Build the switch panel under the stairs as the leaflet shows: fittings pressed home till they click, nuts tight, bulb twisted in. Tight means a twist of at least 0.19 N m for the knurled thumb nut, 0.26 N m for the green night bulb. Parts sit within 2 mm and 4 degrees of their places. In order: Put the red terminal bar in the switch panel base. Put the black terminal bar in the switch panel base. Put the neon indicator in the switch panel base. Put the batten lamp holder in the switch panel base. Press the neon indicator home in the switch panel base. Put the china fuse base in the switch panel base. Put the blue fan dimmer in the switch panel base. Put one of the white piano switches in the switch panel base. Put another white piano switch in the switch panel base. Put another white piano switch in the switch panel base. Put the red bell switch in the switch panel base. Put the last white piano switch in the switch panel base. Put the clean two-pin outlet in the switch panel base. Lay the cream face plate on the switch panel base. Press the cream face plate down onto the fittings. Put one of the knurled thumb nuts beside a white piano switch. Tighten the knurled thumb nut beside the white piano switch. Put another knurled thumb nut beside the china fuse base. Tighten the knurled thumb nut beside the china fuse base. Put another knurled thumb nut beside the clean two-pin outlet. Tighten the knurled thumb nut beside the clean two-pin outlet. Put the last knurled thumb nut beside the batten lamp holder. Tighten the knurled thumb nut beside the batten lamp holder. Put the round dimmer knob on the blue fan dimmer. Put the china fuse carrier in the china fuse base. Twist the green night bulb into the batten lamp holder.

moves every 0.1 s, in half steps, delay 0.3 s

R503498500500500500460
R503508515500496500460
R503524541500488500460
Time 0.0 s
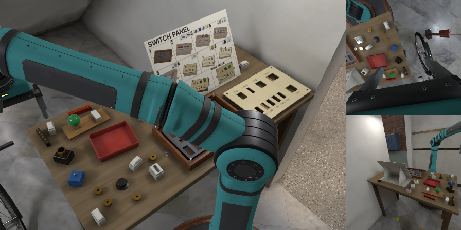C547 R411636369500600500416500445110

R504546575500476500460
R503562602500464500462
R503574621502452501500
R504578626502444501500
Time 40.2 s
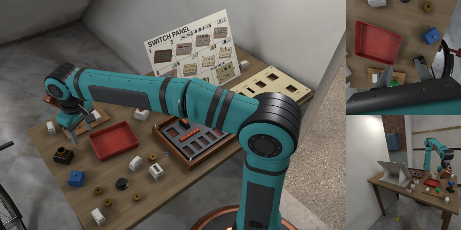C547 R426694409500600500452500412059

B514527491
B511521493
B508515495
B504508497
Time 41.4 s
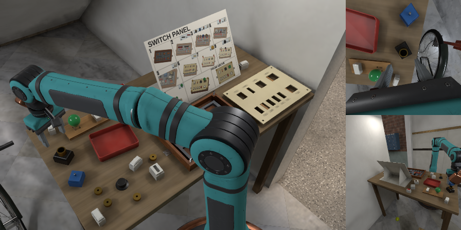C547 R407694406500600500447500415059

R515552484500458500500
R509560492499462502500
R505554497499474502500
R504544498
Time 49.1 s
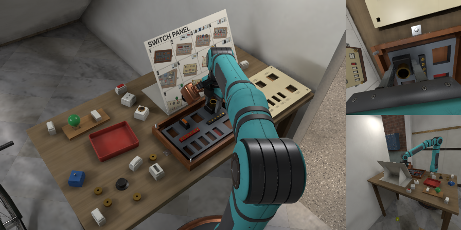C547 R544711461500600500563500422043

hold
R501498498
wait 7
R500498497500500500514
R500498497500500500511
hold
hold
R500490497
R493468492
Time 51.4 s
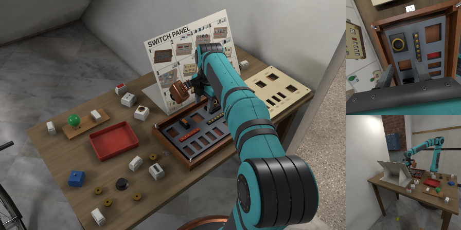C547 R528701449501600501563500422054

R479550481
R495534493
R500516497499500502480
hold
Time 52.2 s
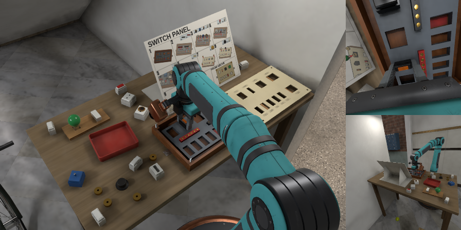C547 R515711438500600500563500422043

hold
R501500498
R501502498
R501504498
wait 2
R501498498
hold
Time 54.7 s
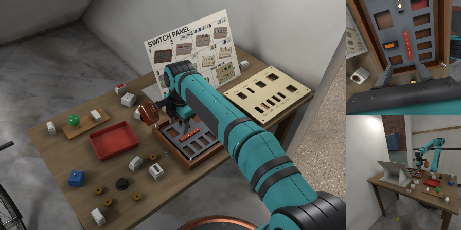C547 R507700423501600500562500421059

R449514390499502502500
R458522408
R472532436
R482538462
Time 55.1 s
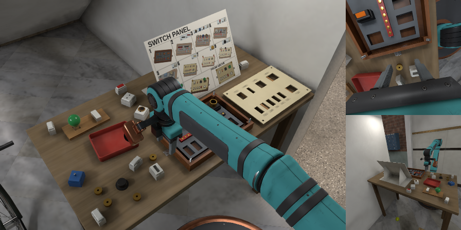C547 R497700401501600501560500420059

R491530483
hold
R500504497
R501500498
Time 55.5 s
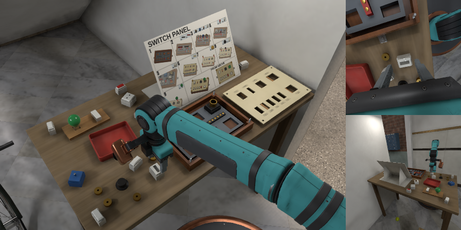C547 R491706388501600501560500420059

hold
hold
hold
hold
R502500501
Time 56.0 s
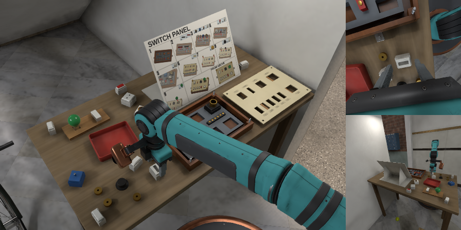C547 R491707388500600500560500420059

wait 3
R501512498
R502526497
R502534497
R501530498
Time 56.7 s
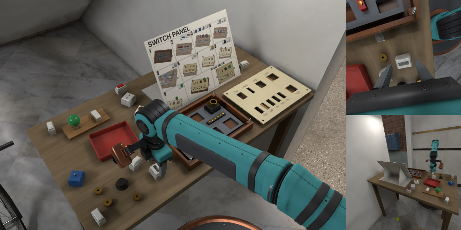C547 R491708388500600500560500420059

R501520498
R500508500500500500475
hold
hold
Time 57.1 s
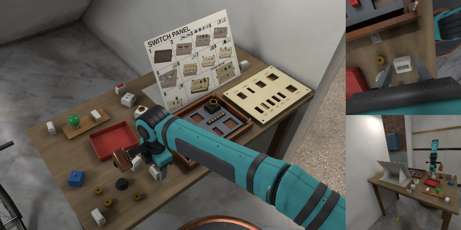C547 R491713388500600500560500420059

hold
R501494498
R503474502
R506450512
R515434542
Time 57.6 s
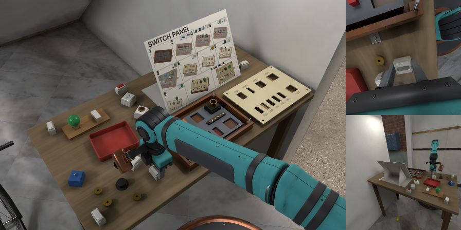C547 R491713388500600500560500420043

R524434576500498500500
R535450607
R540470626501496498500
R545488633501496498500
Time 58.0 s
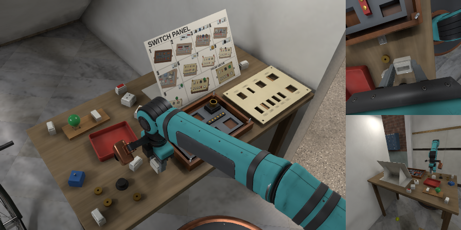C547 R493704394500600500560500420043

R543500632501496498500
R540512617
R534522599501498498500
R523534564
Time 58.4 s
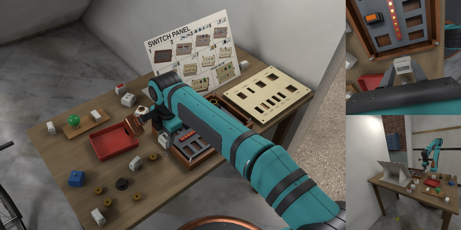C547 R500700416499600499562500421043

R514538534
R506528512
hold
hold
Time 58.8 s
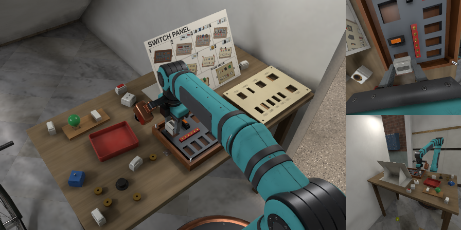C547 R504705429500600499562499422043

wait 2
R501502498
R501506498
R501510498
R501510498
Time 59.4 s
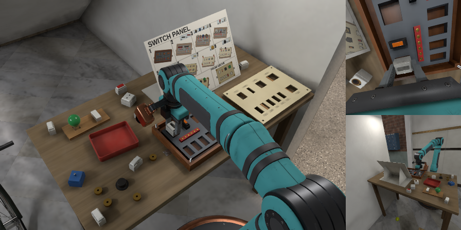C547 R504707430500600500562500422043

R501510498
R501512498
R501512498
R501512498
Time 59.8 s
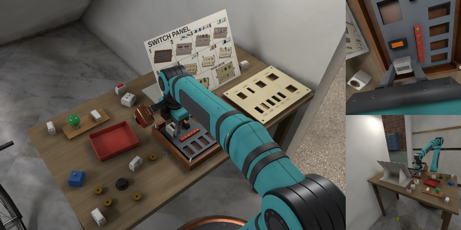C547 R504709430500600500562500422043

R501508498
hold
R501504498500500500500
hold
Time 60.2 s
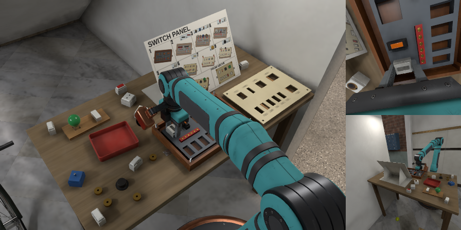C547 R504711430500600500562500422043

hold
R501498498
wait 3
R501498498500500500514
R501498498500500500511
hold
hold
R501494498
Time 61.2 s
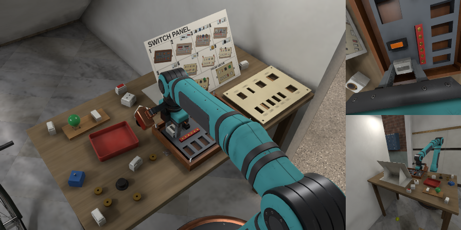C547 R504711430500600500562500422056

R501472498
R497448495500502500505
R474426482502508501500
R443422462500514500500
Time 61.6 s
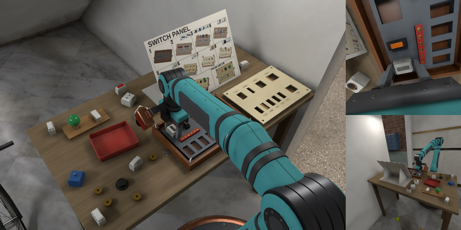C547 R504710430500600500562500422054

R413436443500522500500
R394458431500528500500
R383476425500532500500
R382488421499534502500
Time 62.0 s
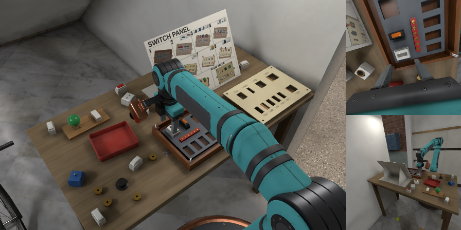C547 R496698425500600500557500417059

R380494419499536502500
R380498419500538503500
R379500421500540503500
R379500421499540502500
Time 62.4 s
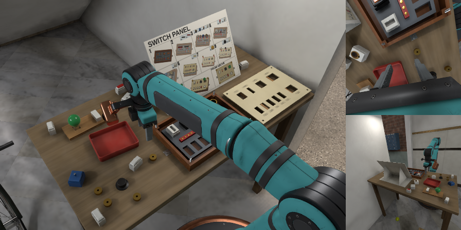C547 R475695412501600500539500408059

R379500421498538503500
R379500421498536503500
R380506422499534502500
R385514423499530502500
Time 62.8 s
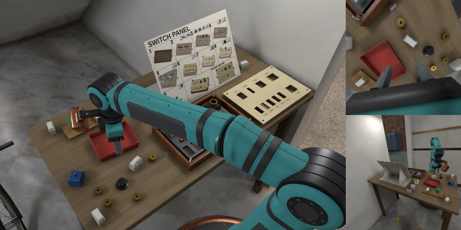C547 R454695398501600501516500401059

R398526432499524502500
R417536444499518502500
R445542463499512502500
R469544481
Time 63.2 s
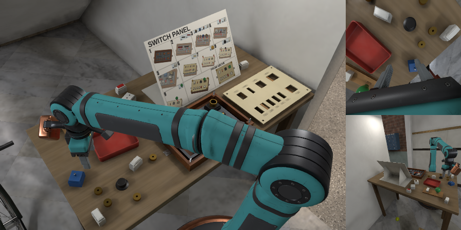C547 R434697385501600501497501400059

R488532493
hold
R501502498
hold
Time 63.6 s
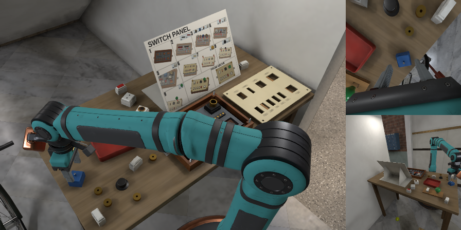C547 R426705380501600500492500400059

hold
R503516500
R503534500
R503546500
R503540500
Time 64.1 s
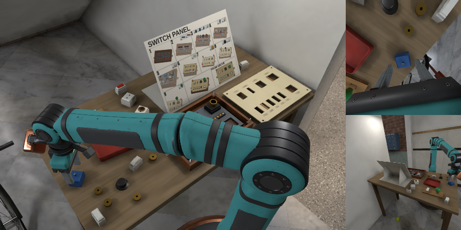C547 R426705380500600500492500400059

R503524500
R503510500502500501474
hold
hold
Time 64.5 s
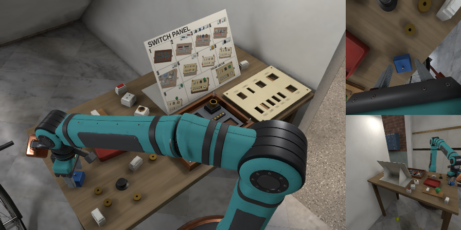C547 R426713380501600500492500400059

hold
R502494501
R504472501
R512446507500496500500
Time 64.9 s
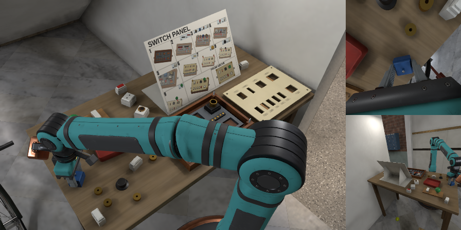C547 R426713380500600501492501400043

R540428524500492500500
R571424546500486500500
R598436566500482500500
R615454577500478500500
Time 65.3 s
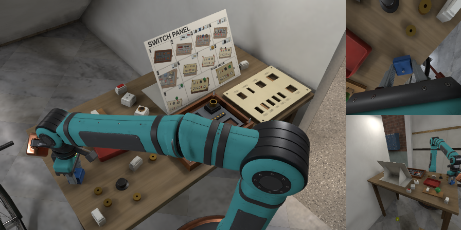C547 R428707382500600500494500400043

R624472582500476500500
R626484583501474498500
R627492584501472498500
R627496584502470497500
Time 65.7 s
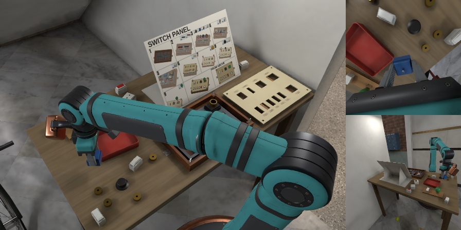C547 R444698392499600500504500400043

R627498584501468498500
R627500584501468498500
R627500584501468498500
R627498584502468497500
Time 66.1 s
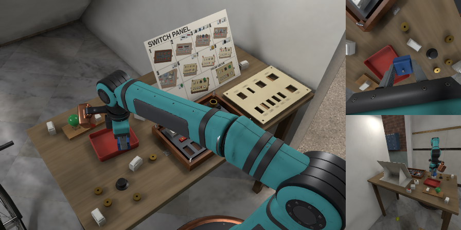C547 R468696409499600499524500403043

R629498585502470497500
R629500585502470497500
R629500585502472497500
R627500584502474497500
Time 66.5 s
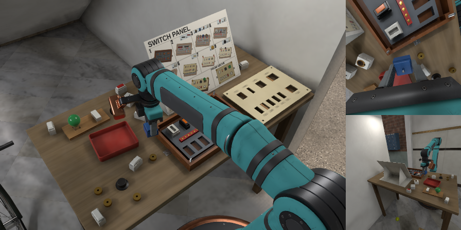C547 R488696422499600499540500408043

R626502583501476498500
R621510579500480497500
R604526568500484497500
R581542552501490496500
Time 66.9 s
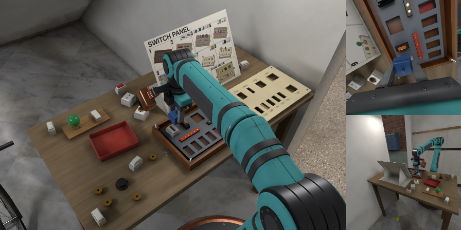C547 R510697437499600500555501416043

R547552530
R523550513501498498500
R506536502
hold
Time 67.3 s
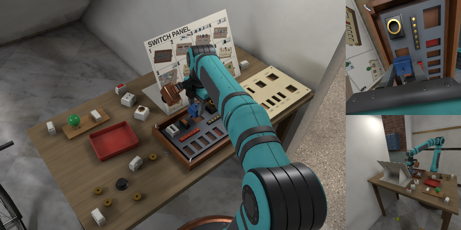C547 R527703448500600500562500422043

hold
hold
hold
hold
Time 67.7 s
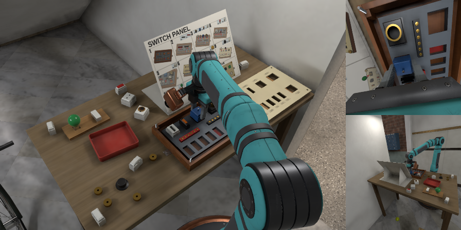C547 R528707449500600500563500422043

hold
hold
R500496497
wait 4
R501502498
R501504498
R501508498
R501510498
R501512498
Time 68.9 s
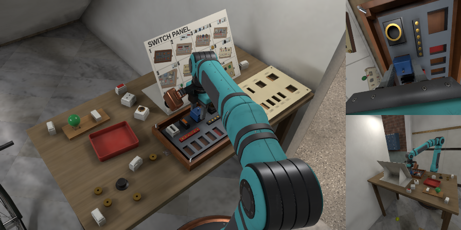C547 R528708449500600500563500422043

R501512498
R501512498
R500510497
R500508497
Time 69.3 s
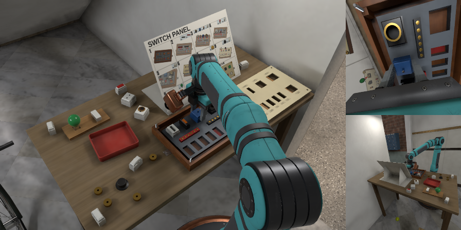C547 R528710449500600500563500422043

hold
R501504498
hold
hold
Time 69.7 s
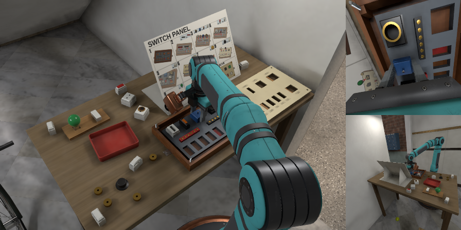C547 R528711449500600500563500422043

R501498498
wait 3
R501498498500500500514
R501498498500500500511
hold
hold
R501490498
R501466498
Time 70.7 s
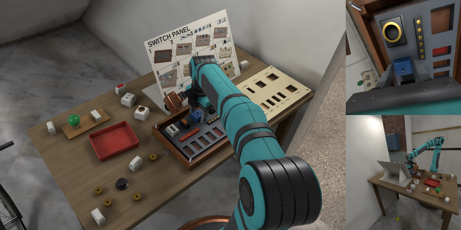C547 R528712449500600500563500422054

R507436503502504501500
R516406515500510503500
R532394531498518503500
R550400553496530505500
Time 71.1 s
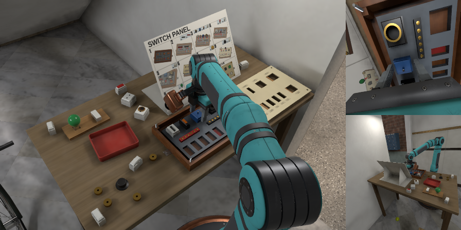C547 R528707449500600500562500422054

R566418571495540506500
R578444585497550507500
R583466595495554509500
R588488598495556509500
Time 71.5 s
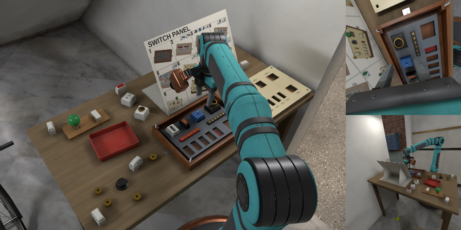C547 R536690457497600499549501413054

R589500600497556510500
R591510601500556510500
R588514601500556510500
R588520601502558510500
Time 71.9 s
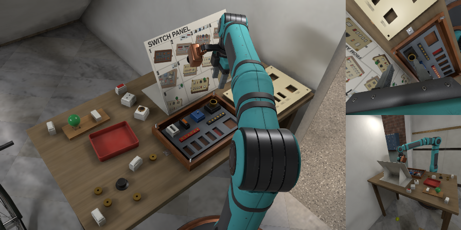C547 R551686474490599498518500402054

R587524603502558510500
R587526603504558511500
R586528604505558509500
R582530606505558509500
